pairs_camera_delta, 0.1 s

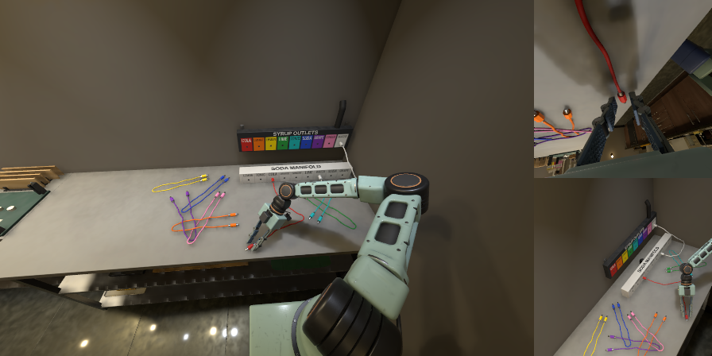R -59 277 760, -52 81 27, 57 57 -60, 30. Base. Head -4 44. Camera 757, 0 -72 -69

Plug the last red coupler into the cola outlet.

position x=+0 y=+3 z=+4 rotation rx=+0.1 ry=+0.1 rz=-0.1 | head pan=+0.2 tilt=+0.1
